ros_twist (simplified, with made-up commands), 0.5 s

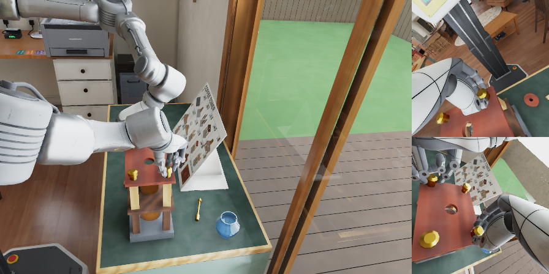R 606 -181 286, 0 0 -100, 63 78 -1, 18, tips 15 31 134, 26 66 136, 6 65 134, -11 47 60. L 511 -36 286, -1 0 -100, 100 5 -1, 18, tips 16 -33 133, 26 -67 135, 6 -67 135, -11 -46 60. Base. Camera 518 -844 866, 23 79 -57, 97 -21 9

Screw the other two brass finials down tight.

right_twist: {linear: {x: 0.001, y: 0.001, z: 0.002}, angular: {x: 0.01, y: 0.00, z: -0.47}}
right_gripper: {position: 0.003}
right_thumb: {thumb_x: 0.000, thumb_y: 0.000, thumb_z: 0.000}
right_index: {index_x: 0.000, index_y: 0.000, index_z: 0.000}
right_middle: {middle_x: 0.002, middle_y: 0.000, middle_z: 0.002}
right_ring: {ring_x: 0.000, ring_y: 0.000, ring_z: 0.000}
left_twist: {linear: {x: 0.001, y: 0.001, z: 0.000}, angular: {x: -0.01, y: 0.01, z: -0.45}}
left_gripper: {position: 0.004}
left_thumb: {thumb_x: 0.000, thumb_y: 0.000, thumb_z: 0.000}
left_index: {index_x: 0.000, index_y: 0.000, index_z: 0.000}
left_middle: {middle_x: 0.000, middle_y: 0.000, middle_z: 0.000}
left_ring: {ring_x: 0.000, ring_y: 0.000, ring_z: 0.000}
cmd_vel: {linear: {x: 0.000, y: 0.000}, angular: {z: 0.000}}
